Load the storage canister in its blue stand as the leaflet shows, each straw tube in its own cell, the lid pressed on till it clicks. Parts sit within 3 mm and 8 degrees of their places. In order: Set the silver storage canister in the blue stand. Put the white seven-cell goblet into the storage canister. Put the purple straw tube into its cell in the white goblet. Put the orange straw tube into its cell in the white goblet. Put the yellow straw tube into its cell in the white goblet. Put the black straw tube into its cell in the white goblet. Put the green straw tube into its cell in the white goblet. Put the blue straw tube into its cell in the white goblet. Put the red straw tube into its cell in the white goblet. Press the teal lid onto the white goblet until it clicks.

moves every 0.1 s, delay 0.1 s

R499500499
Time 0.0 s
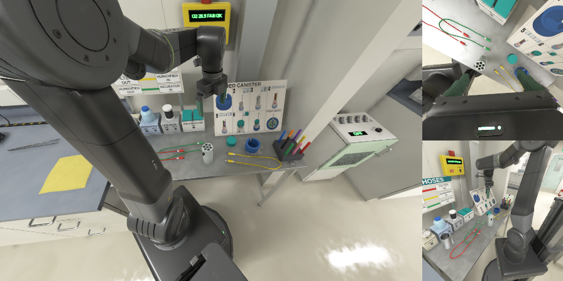C551 R500594367500600500573500568110e464507287

R499499500502502502500
R498499501506505504500
R498499502510508506500
R497499502512511509500
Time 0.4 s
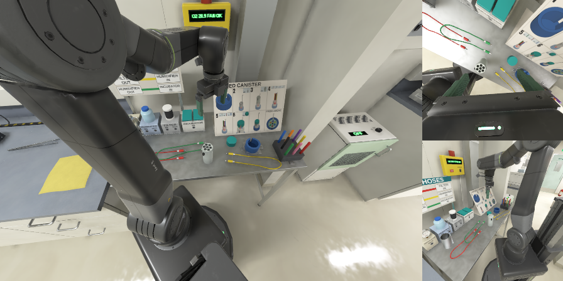C551 R500594367496600506576499565110e464507285

R497499502512511509500
R498498502510509507500
R498499501507506505500
hold
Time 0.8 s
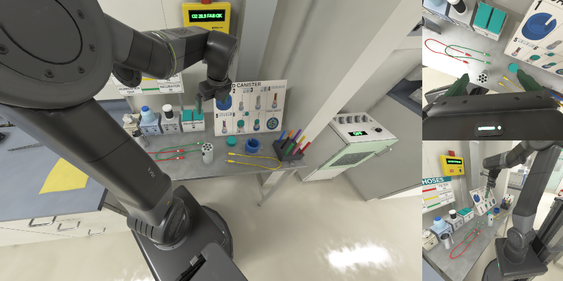C551 R499594369486596523585500553110e463507280

hold
R499499500500500500500
hold
hold
R499499499
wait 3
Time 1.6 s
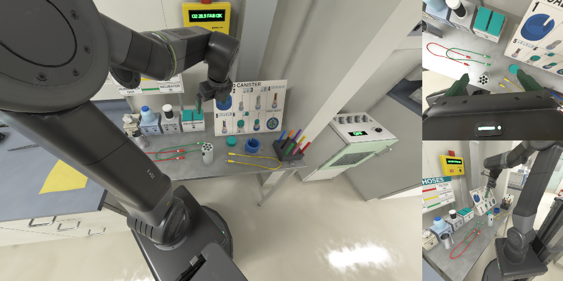C551 R499593369485596524586500552110e463506279

B496499500
B485497500
B470494500
R502499497 B456491500
B447489499
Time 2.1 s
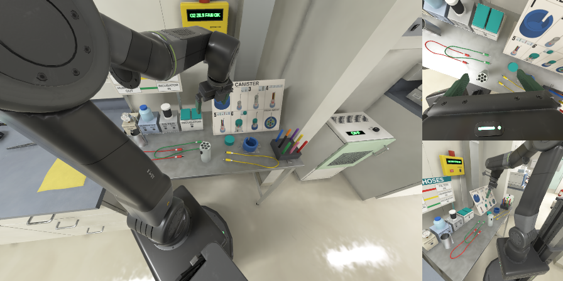C551 R499594368486596524586500552110e464507278

B443489499
B444489500
B450490500
B459492499
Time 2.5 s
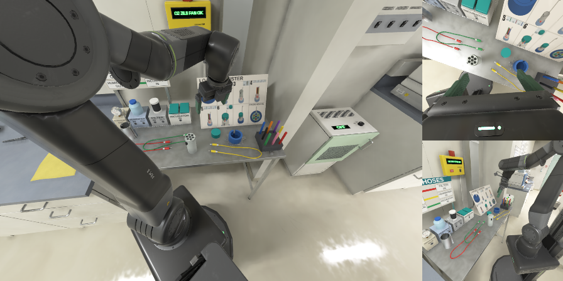C551 R499593369485596524586500552110e462506279

B472494499
B486497500
hold
hold
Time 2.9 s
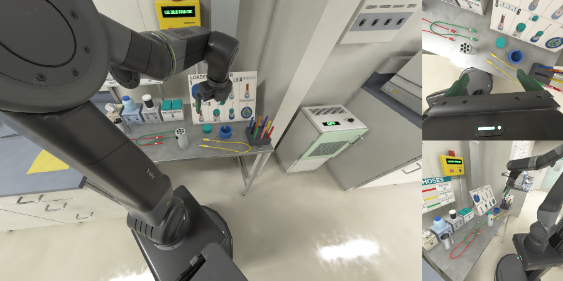C551 R498593369485596524586500552110e462506279

hold
hold
hold
hold
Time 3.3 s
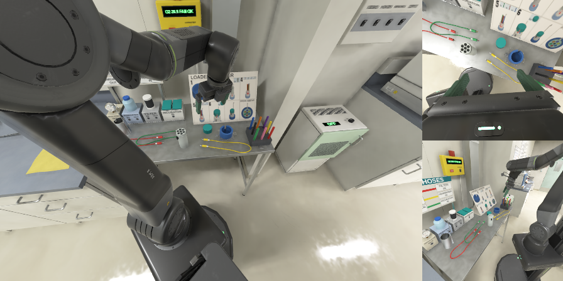C551 R499593369485596524586500552110e463506279

R487500503500506500500
R472500506500512500495
R456499510500519500500
R446499513500525500492
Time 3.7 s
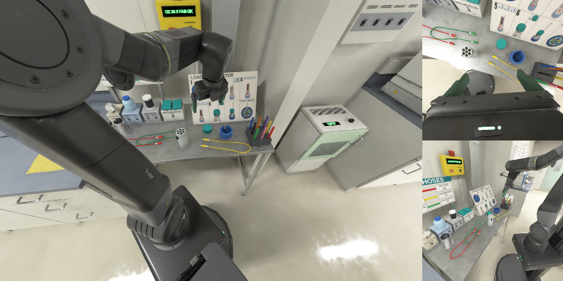C551 R493594370488596525590500544110e461506277

R440500515500528500500
R437500515500528500492
R437500515500528501500
R437500515500529501497
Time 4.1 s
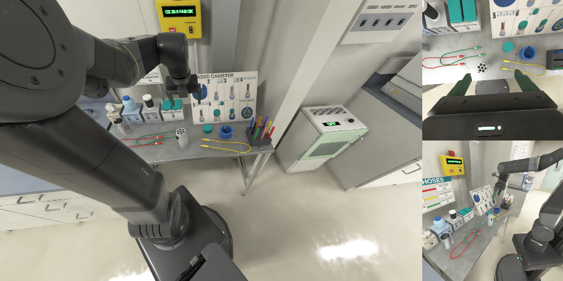C551 R469593376499596527600499506099e460506273

R437500515500529501500
R437500515500529501497
R438500515500529501500
R438500514500529500500
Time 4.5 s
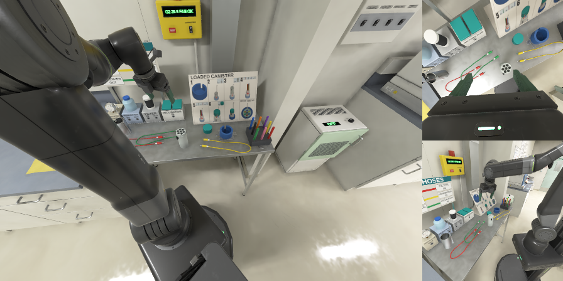C551 R443593382510596525593500464093e456507283

R437500514500528501500
R437501514500528501496
R438501514500529501500
R438500513500529501500
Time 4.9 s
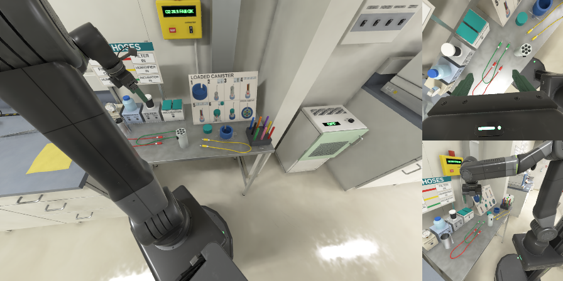C551 R416593388520596519570500429089e442511298

R437500513500529501500
R437500513500529501497
R438500513500528501500
R439502512500528501500
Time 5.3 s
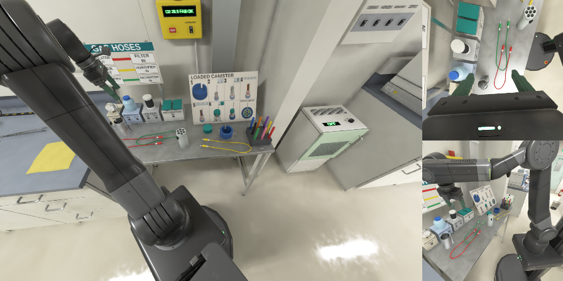C551 R389594394525596509533500406086e423522313

R441509511500530501500
R446520510500530501500
R461537508500520501500
R477552505500507500497
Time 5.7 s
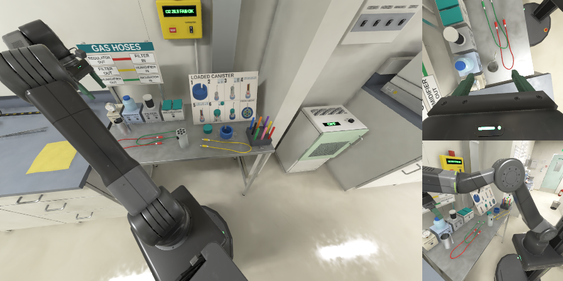C551 R363598399526596497490500400086e403541327

R491557502500501500497
R498555500501500501497
R502544500
R502531499
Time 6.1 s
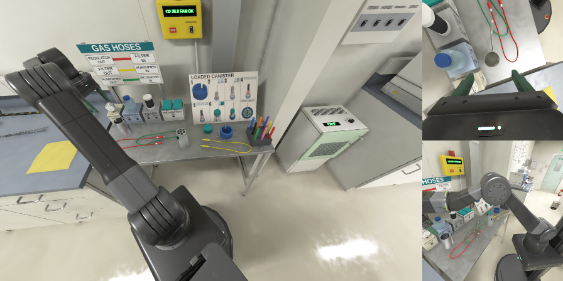C551 R357621401526596495483500401084e397550330

R501517500
R500506500
R501500499
hold
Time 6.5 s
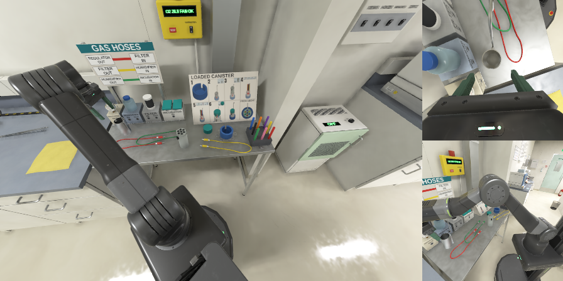C551 R357630401526597496484500401083e396551331

hold
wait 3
R502499499
hold
hold
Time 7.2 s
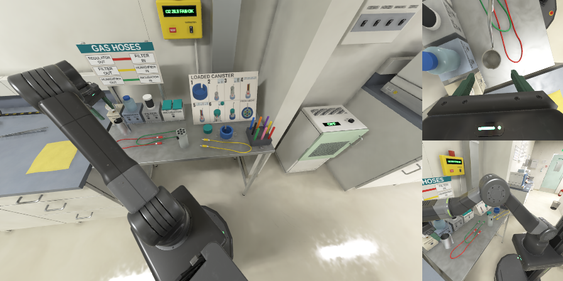C551 R357630400526597496484500401083e396551331

hold
R507506499
R514514498
R519520497
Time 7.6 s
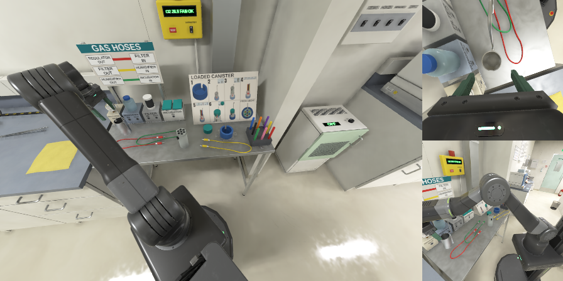C551 R359632400526597496484500401083e397551331

R519523497
R514523497
R508521498
R503518499
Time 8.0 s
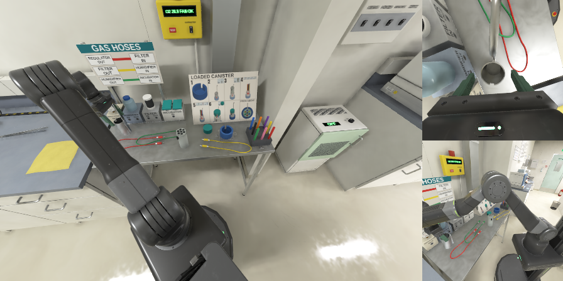C551 R365642399526597496484500401083e399549332

R501513499
R501507499
hold
hold
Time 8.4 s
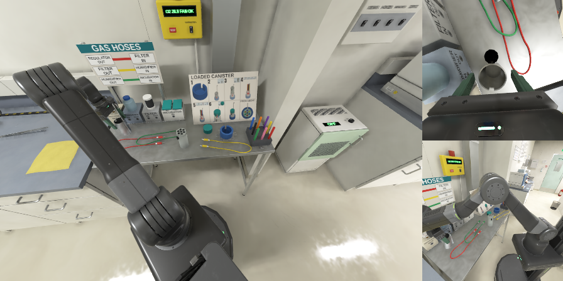C551 R366647399526597496484500401083e398551333

R501499499500500500460
R501499499500500500460
R500499499500500500460
hold
R501499499500500500460
R501499500500500500460
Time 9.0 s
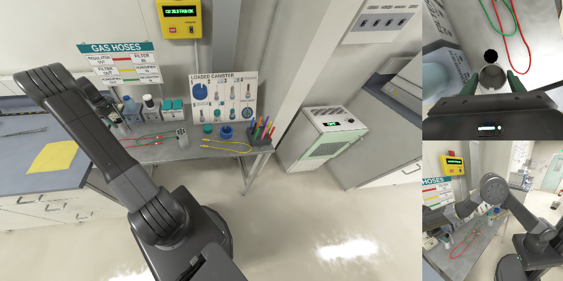C551 R366647399526597496484500401059e398551333

R501499500500500500490
R501499499500500500490
R501499499500500500490
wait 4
R503486499500497500500
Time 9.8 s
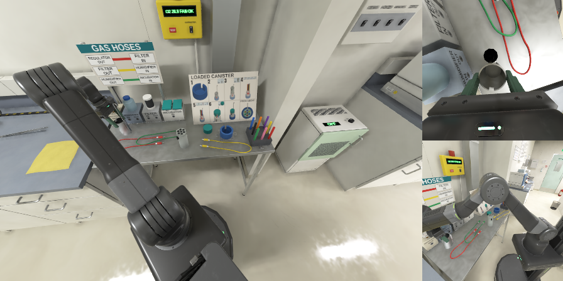C551 R366647399526597496484500401059e398551333

R510474499500494500500
R528468499500487500500
R546470499500480500500
R559479499500477500500
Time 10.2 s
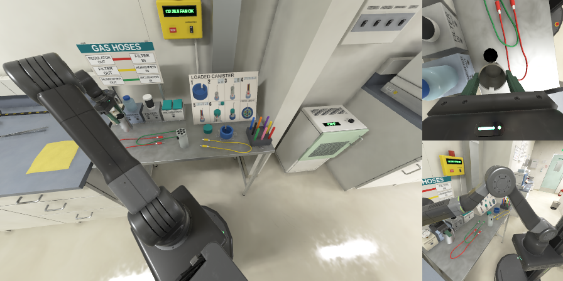C551 R374637399526597499498500400059e403544330

R565490498500476500500
R567497498500476499500
R567497498500477499500
R566497497500478500500
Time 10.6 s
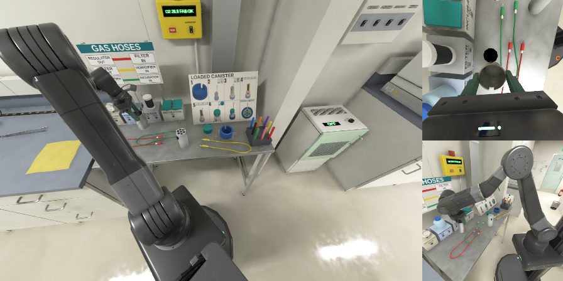C551 R401633399524597509533500406059e419529324

R566497497500478500500
R566497497500477499500
R566497497500477499500
R566497497500477500500
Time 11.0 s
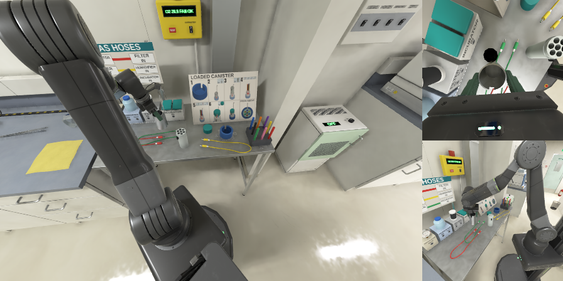C551 R430633398520597516563500422059e435521319

R566497497500477500500
R566497497500477499500
R566496497500478499500
R565497497500478499500
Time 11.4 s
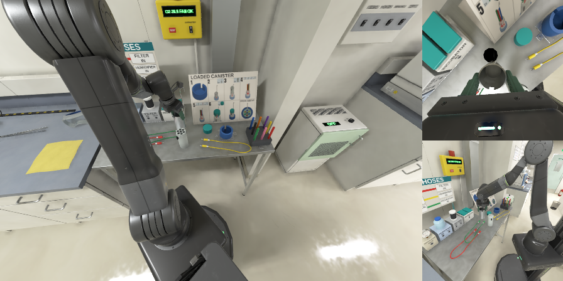C551 R458632398513597522585500448059e449516315

R565497497500477499500
R565497496500477499500
R565497496500477500500
R565497496500477500500
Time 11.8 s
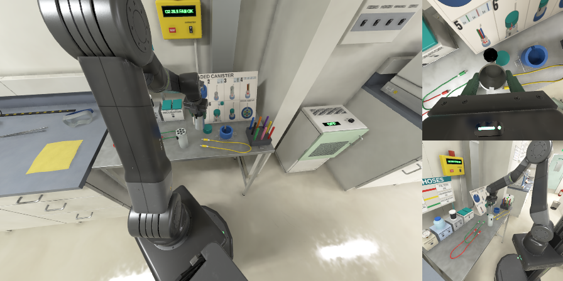C551 R486631397505597525598500479059e461515314

R565497497500477499500
R561499497500476499500
R554502496500476499500
R540507497500483499500
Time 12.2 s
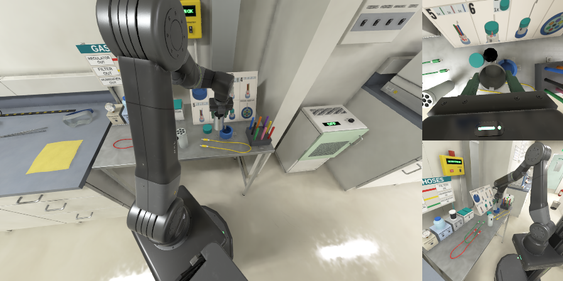C551 R513631396496597525599501514059e474517317

R526510498500491499500
R512507499
R503502499
hold
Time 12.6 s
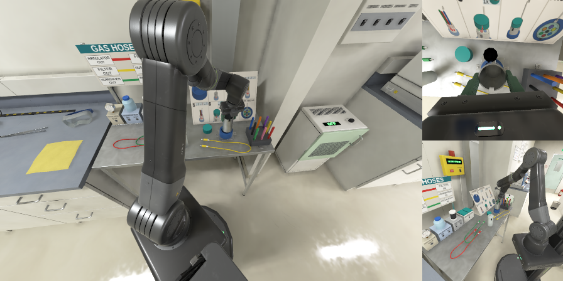C551 R523634395493597525597500526059e482521321

hold
hold
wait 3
R499499499500499500500
hold
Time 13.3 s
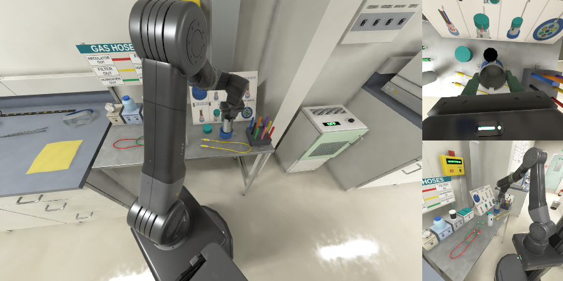C551 R523635395494597524597500526059e482521321

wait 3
R499499499
R498499499
hold
hold
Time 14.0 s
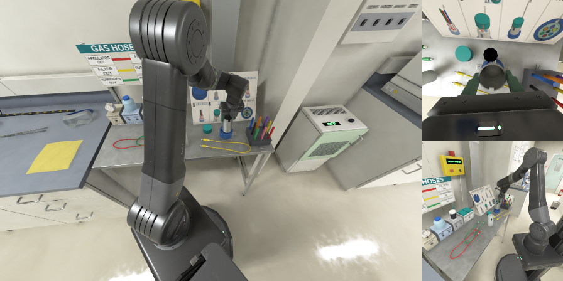C551 R522635395493597524596500527059e482521321

hold
R499500499
R497501500
R497503500
R498504499
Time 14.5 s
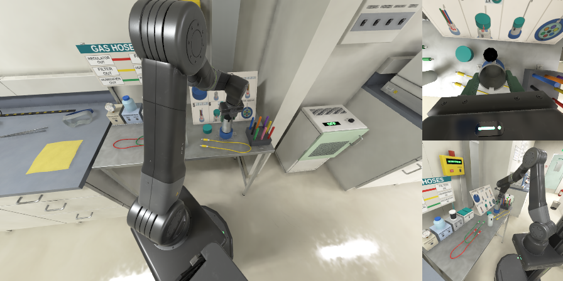C551 R522635395493597524596500527059e482521322

R499505499
hold
hold
hold
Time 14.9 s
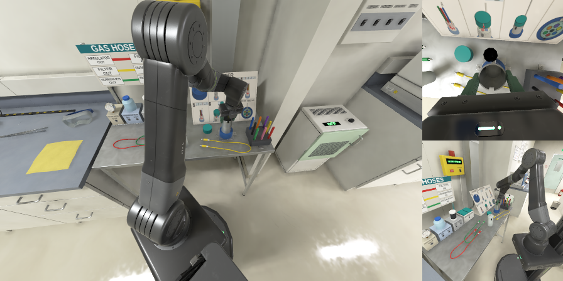C551 R521637395493597524596500527059e482521323

R499508499
R499517499
R499518499
R499513499500500500516
R499507499
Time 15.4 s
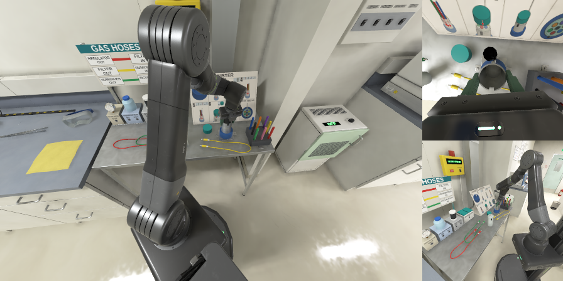C551 R521643395493597524596500527059e483523325

hold
hold
hold
hold
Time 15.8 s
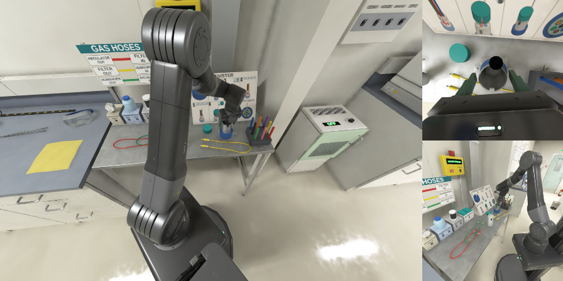C551 R521645395493597524596500527075e484524327

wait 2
R500486499501502500500
R499472499501505500500
R493462497501508500500
R484461494501511501500
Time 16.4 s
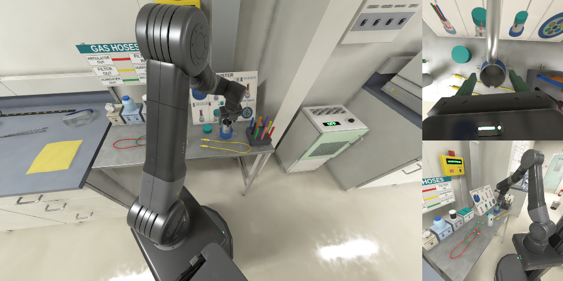C551 R521639395494597525597500524075e482522323

R470472489501516500500
R457487485502520500500
R450498483502521500500
R449502482502520500503
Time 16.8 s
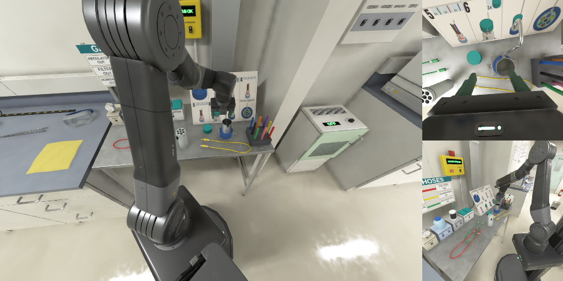C551 R510628391500596528600500501075e472514311

R449503482502520500500
R449502482502520500500
R449502481502520500500
R449503481502520500500
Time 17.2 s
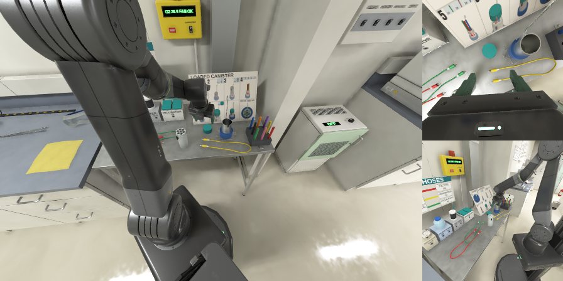C551 R488629384509595529596499472078e462510301

R450503481502520500500
R453503483502519500500
R461502486501515500500
R471501489501511500500
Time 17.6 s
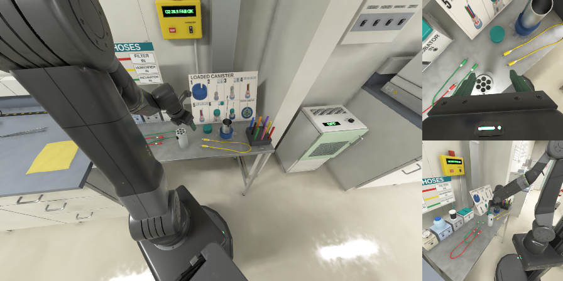C551 R467630376519594528584499445078e455509296

R484501493500507501500
R494501497500503501500
hold
hold
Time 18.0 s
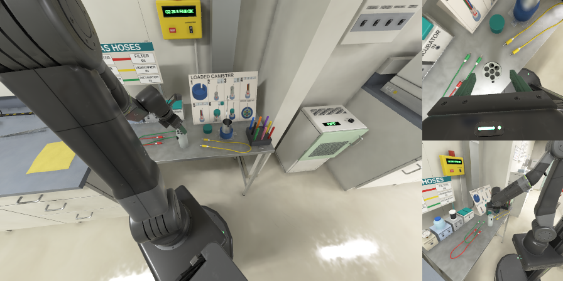C551 R459630373522594526577500436078e453509295

hold
hold
R501506502
R502513503
R502518503
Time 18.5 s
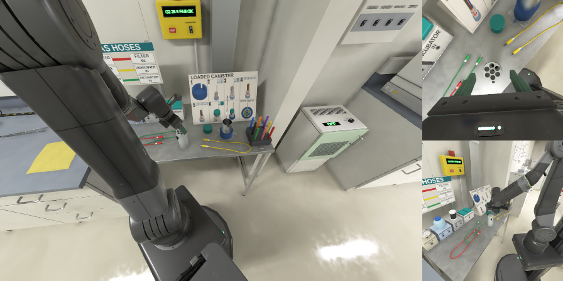C551 R459631374522594527577500436078e452509296

R501518502
R500515501
R500510500
R500505499
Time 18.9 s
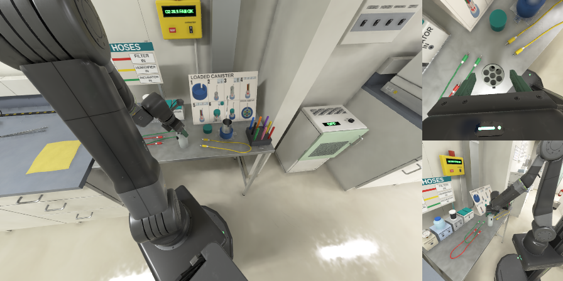C551 R460639375522594526577500436078e450511303

hold
hold
R500500499500500500460
R500500499500500500460
R500500499500500500460
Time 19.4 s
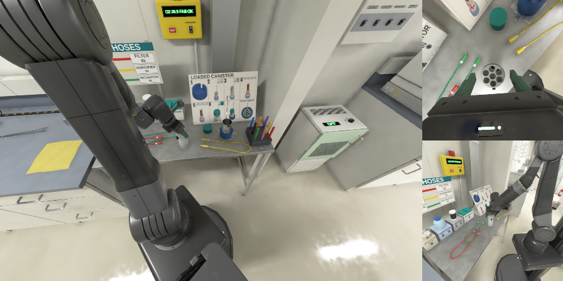C551 R460640375522594526577500436078e450512305

hold
R500499499500500500460
R500499500500500500460
R499499500500500500490
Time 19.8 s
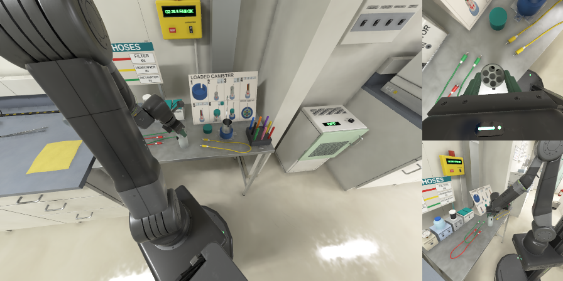C551 R460640374522594526577500436051e450512305

R499500499500500500490
R500499499500500500490
hold
hold
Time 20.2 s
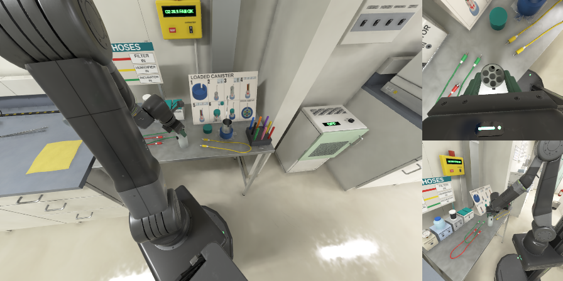C551 R460640375522594526577500436051e450512305

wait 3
R507491499500499500500
R517481500500497500500
R530474500500490500500
R539472501501483500500
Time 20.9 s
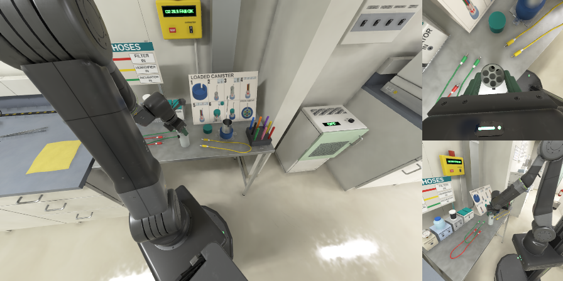C551 R463636375521594526578500438051e452511301

R544472502501481500500
R545473504500482499500
R545475508499483499500
R544476512500484499500
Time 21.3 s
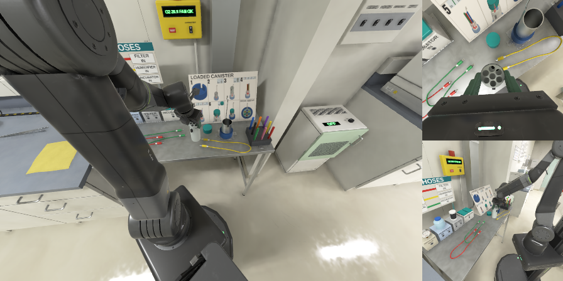C551 R481625376513594532592501460051e460508291

R544476516500485499500
R543477518500485499500
R542478521500485499500
R542480523500486499500
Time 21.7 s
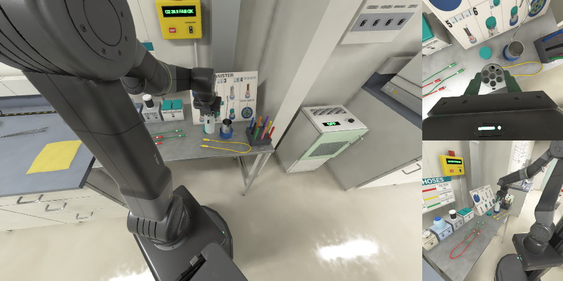C551 R500615383505594534598501483051e465508293

R541483523500485500500
R537489522500484500500
R527501516500488499500
R516510509500494499500
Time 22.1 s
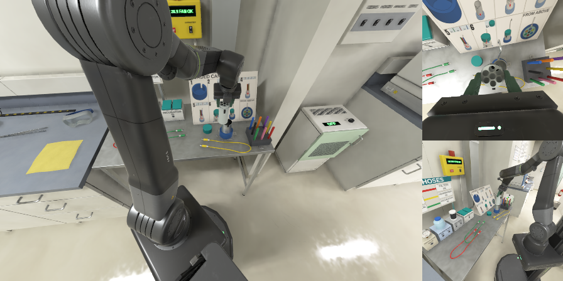C551 R517608392497594534600501505051e473511303

R507509503501498499500
R502503501501499500500
R499500499
hold
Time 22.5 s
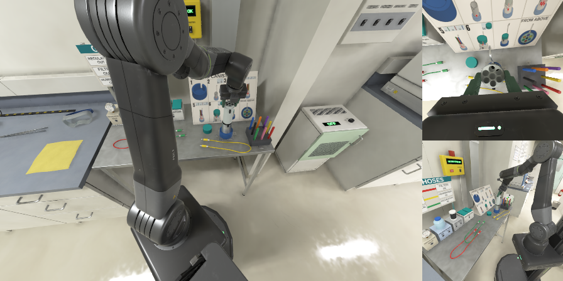C551 R522611395496594534599500511051e476513307

hold
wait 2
R499501499
R500503499
R500504499
